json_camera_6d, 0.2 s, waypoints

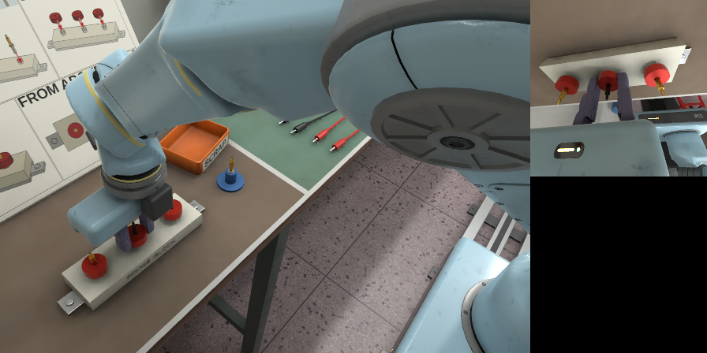R -157 64 530, -11 69 72, 59 -53 61, 26. Camera 490, 11 -68 -72
{"arm": {"position": [-0.157, 0.064, 0.530], "rotation": [-0.800, -0.491, 0.344, 0.588, -0.534, 0.607], "gripper": 0.026}}

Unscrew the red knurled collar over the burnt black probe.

{"arm": {"position": [-0.161, 0.061, 0.530], "rotation": [-0.971, -0.231, 0.069, 0.214, -0.692, 0.689], "gripper": 0.009}}
